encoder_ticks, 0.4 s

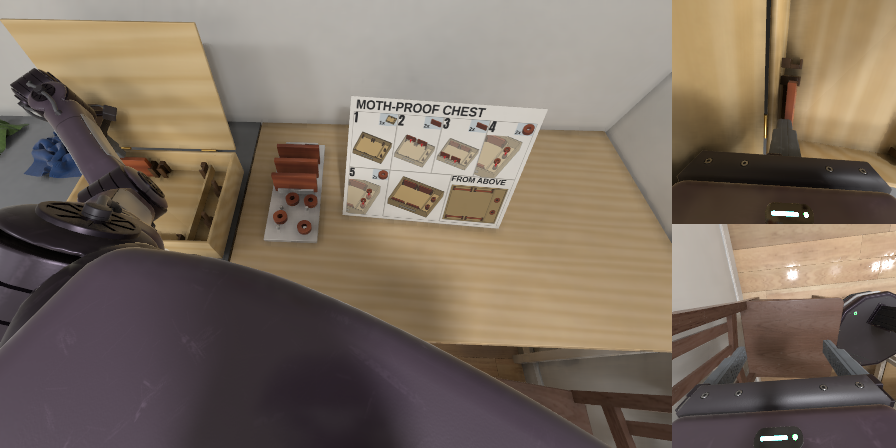R joints -3 2 91 98 18 -101 -134, 29 -609 813, 0 0 -100, -42 91 0, 110. L joints 27 43 62 47 11 -89 34, 315 798 901, 14 6 -99, -89 -42 -16, 0. Torso joints 776. Base. Head 27 61. Camera 110 32 1469, 43 22 -87, 46 -89 0
2012,2071,3080,3164,2256,903,527,110,2358,2535,2751,2578,2176,1035,2434,0,776,0,0,2048,2361,2741

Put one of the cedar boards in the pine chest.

2012,2071,3080,3164,2256,903,527,110,2359,2537,2753,2560,2174,1050,2434,0,776,0,0,2048,2361,2741
